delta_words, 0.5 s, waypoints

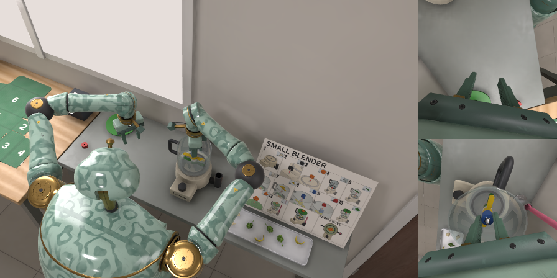R 1 1143 842, 0 100 0, -10 0 100, 24. L -258 1194 935, 1 100 0, -87 1 -49, 48. Base. Camera 1318, 4 78 62, 100 -5 0

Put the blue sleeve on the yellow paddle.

R left 1 down 1 tipaway 0 open 14 L right 0 B500500500
